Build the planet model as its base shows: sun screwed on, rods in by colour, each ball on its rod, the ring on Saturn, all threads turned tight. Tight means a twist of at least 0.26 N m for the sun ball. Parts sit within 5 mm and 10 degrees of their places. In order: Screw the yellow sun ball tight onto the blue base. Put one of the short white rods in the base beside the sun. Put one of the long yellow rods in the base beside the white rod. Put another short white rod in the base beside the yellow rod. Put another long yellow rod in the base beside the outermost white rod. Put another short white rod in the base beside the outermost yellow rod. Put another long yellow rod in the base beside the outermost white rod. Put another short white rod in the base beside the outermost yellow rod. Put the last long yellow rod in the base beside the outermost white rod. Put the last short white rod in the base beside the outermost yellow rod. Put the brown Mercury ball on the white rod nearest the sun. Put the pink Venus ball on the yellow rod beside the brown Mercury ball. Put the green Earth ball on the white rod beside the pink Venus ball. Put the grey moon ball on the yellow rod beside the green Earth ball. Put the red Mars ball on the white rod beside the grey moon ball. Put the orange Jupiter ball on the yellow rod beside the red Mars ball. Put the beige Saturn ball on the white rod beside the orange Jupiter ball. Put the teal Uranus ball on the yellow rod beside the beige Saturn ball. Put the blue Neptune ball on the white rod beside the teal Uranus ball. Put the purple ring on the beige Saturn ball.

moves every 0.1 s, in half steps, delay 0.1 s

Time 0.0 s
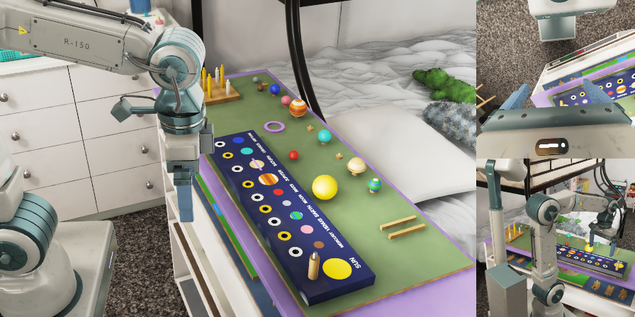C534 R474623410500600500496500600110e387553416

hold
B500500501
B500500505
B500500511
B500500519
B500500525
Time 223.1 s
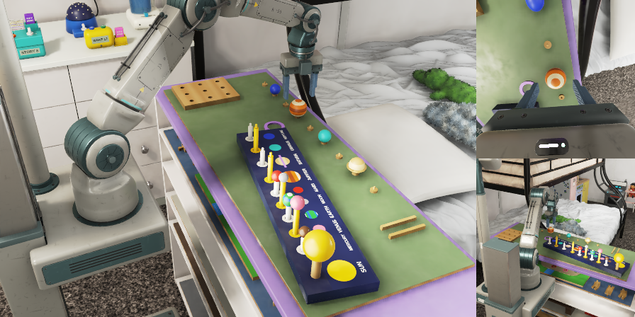C534 R540666581501600500598499522068e471583532

R500552500e516516502
R500548500e516514502
R501536497
R500522500500500500500
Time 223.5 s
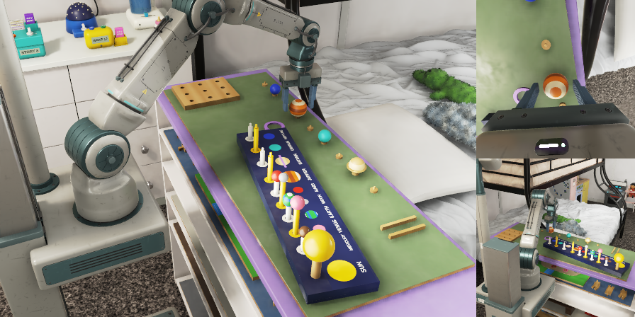C534 R540676581500600500598500522068e473586533

R499510498
hold
hold
R500500500500500500460
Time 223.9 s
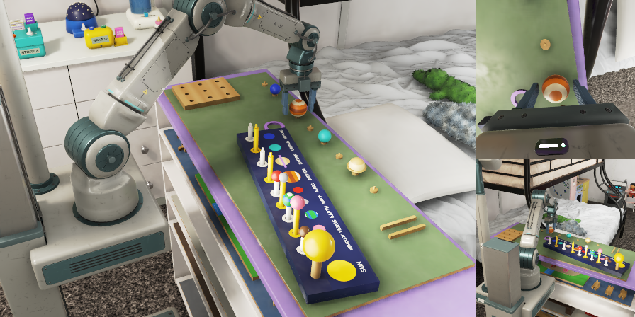C534 R540678581500600500598500522068e474587533

R500500500500500500460
R500500500500500500460
R500500500500500500490
R500500500500500500490
R500500500500500500490
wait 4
R500490500
R499476498
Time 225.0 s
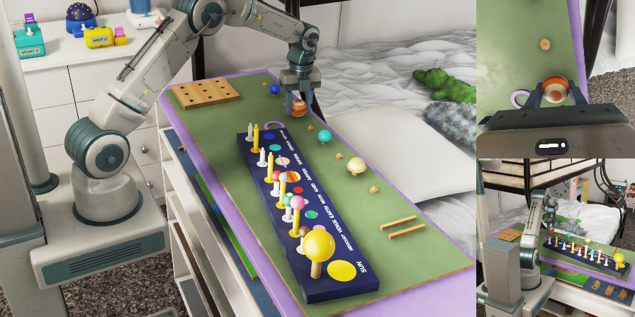C534 R540678581500600500598500522049e474587533

R498454489
R493440476
R487432451
R479434428
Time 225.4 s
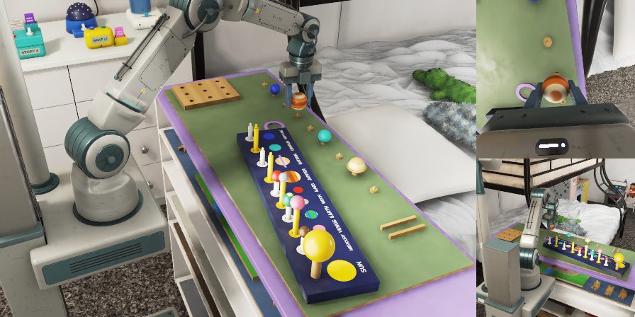C534 R539670579500600500598500522049e471583531

R473440412
R472448406
R470456404
R472462403
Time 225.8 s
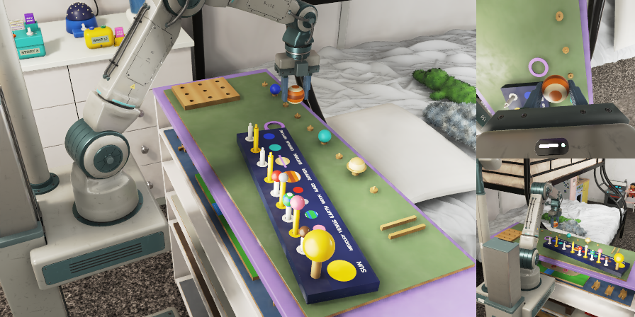C534 R534658562500600500598499522049e463571519

R473464401
R472466399
R470466400
R470468400
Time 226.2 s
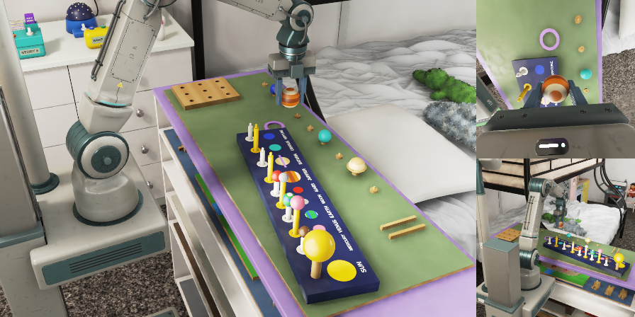C534 R528650542500600500598500522049e453562508

R472470399
R472472399
R472474399
R470480400
